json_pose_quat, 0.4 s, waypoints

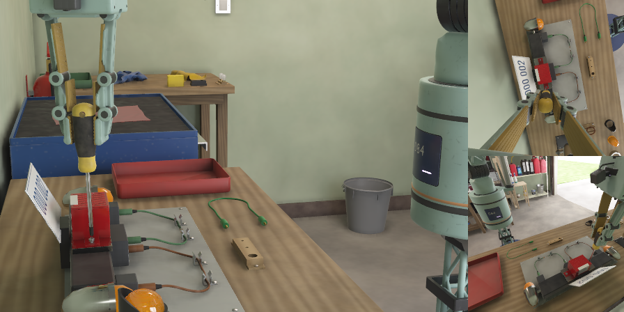R 906 408 241, 0 -1 -100, -95 33 0, 32. Camera 909 1420 434, -21 -95 -23, -98 22 0
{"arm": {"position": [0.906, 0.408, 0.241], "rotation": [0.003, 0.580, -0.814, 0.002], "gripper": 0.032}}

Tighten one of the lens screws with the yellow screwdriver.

{"arm": {"position": [0.906, 0.408, 0.242], "rotation": [-0.001, 0.814, -0.581, 0.005], "gripper": 0.000}}
